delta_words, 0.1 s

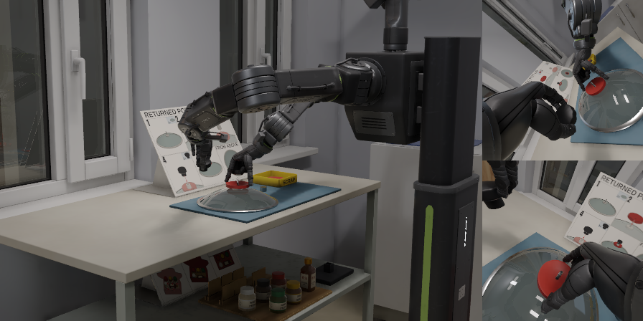R -7 417 1973, -18 95 -24, -82 -1 57, 53, tips 13 -7 104, 13 82 106, 5 36 61, -9 34 52, -18 33 49. L -100 338 1853, -5 94 34, -14 33 -93, 34, tips 13 -17 104, 18 -63 106, 3 -64 105, -10 -58 103, -23 -59 92. Base. Camera 494, 0 18 98, 100 0 0

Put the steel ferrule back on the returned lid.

R right 10 up 25 away 20 cw 3 open 1t500500500i500503498m500501501r500500502l500500500 L right 0 close 15t501486497i499509499m500505499l500500500 B500500500
